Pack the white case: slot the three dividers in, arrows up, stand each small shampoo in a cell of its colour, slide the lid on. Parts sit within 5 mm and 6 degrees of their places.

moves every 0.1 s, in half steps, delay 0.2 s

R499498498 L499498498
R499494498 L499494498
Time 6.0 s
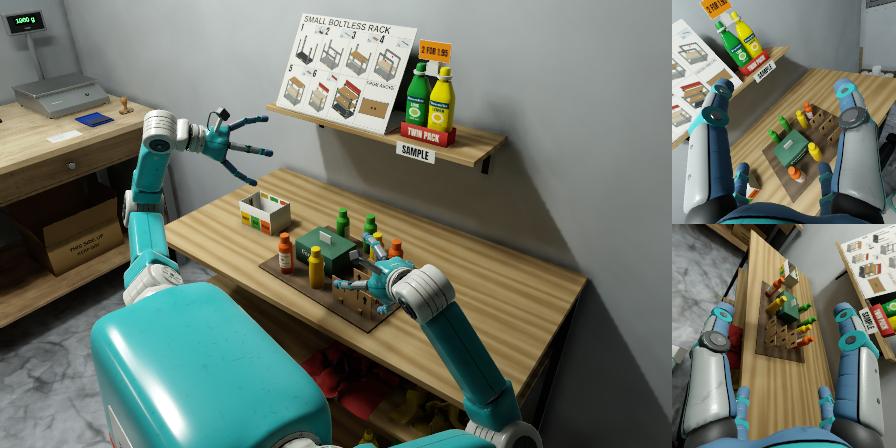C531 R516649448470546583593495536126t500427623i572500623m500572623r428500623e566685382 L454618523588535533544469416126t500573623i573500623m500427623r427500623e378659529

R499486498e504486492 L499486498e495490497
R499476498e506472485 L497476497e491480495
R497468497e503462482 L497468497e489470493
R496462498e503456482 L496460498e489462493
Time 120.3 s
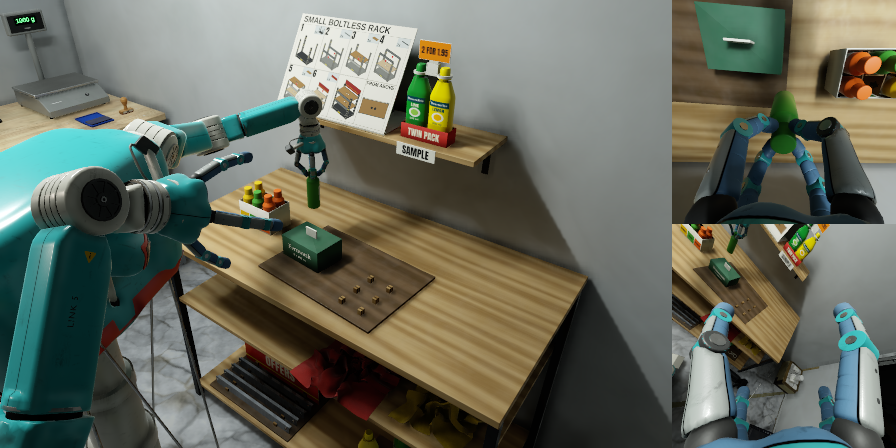C531 R465586401552546572582495443126t500427623i572500623m500572623r428500623e427613313 L476670604501600500401501488019t500516622i517500622m500483622r484500622e410628575

L409466553e438464506
L410472555e441462504
L410480555e450480499
L421494546t500480488m500529480r530500479e461496496
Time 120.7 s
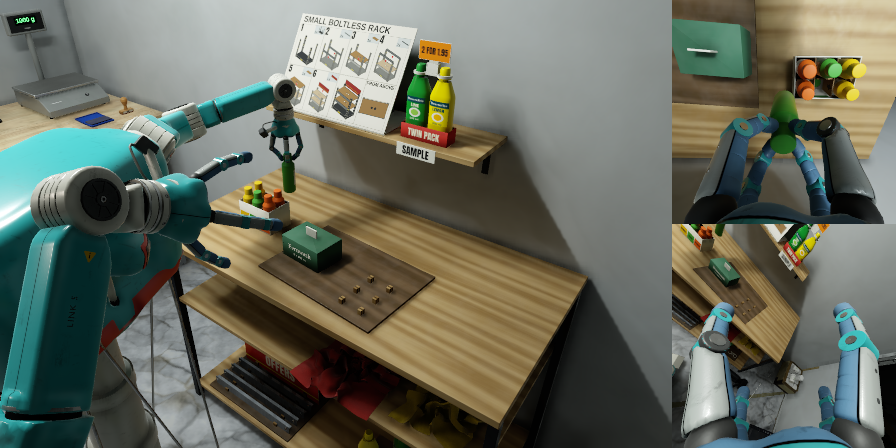C531 R465586401552546572582495443126t500427623i572500623m500572623r428500623e427613313 L454661617500600500401500488019t500516622i517500622m500483622r484500622e392618578

L447512533
L471518518501500502500
L489510506
hold
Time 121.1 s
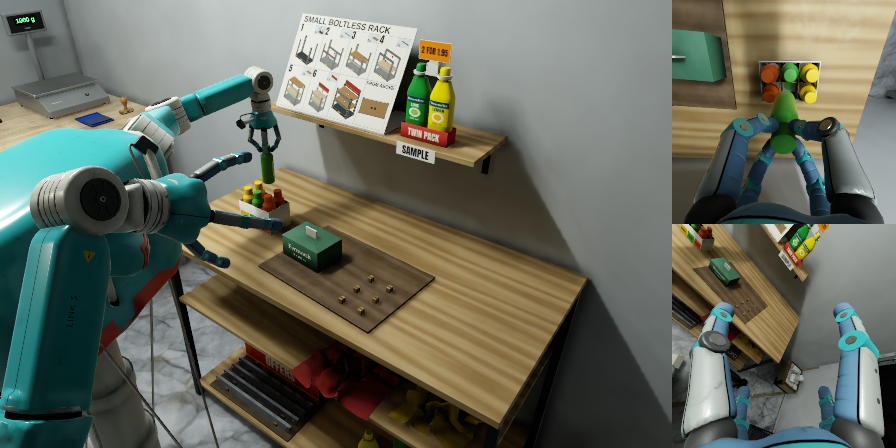C531 R465586401552546572582495443126t500427623i572500623m500572623r428500623e427613313 L439662625500600499401500488019t500516622i517500622m500483622r484500622e386618577

hold
hold
L500518500
L500538500500500497500
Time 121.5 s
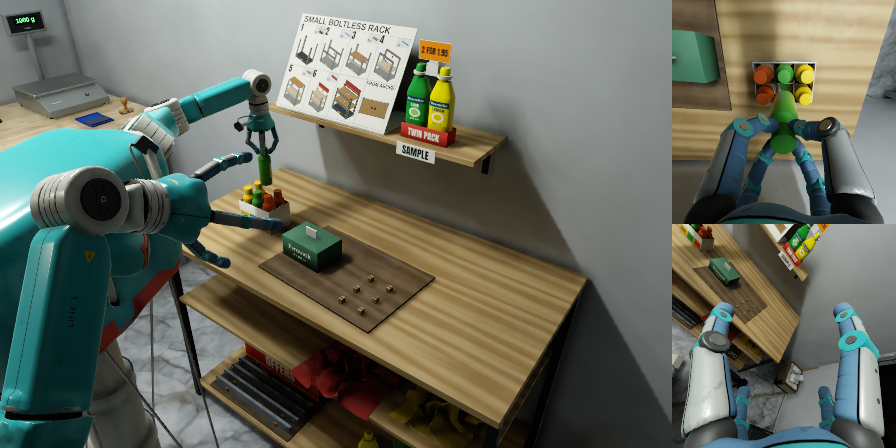C531 R465586401552546572582495443126t500427623i572500623m500572623r428500623e427613313 L438663626500600500401500488019t500516622i517500622m500483622r484500622e386618577

L498550501
L501550502
L500540500
L500528500
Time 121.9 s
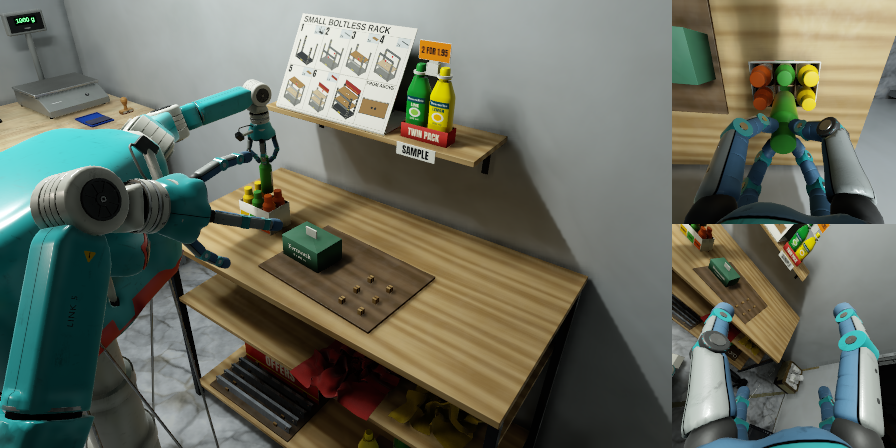C531 R465586401552546572582495443126t500427623i572500623m500572623r428500623e427613313 L439673626501600500401501488019t500516622i517500622m500483622r484500622e386623576

L500520500t500481489i472501481m500528481r529501480
L500516500
L497518500
L497522500
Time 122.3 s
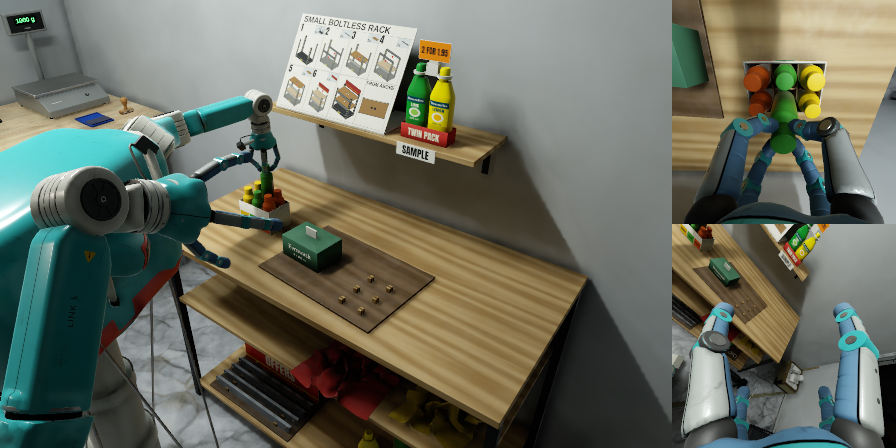C531 R465586401552546572582495443126t500427623i572500623m500572623r428500623e427613313 L439679626501600500401501488019t500516622i517500622m500483622r484500622e387626575

L500536500
L500550500
L500556500
L500552500
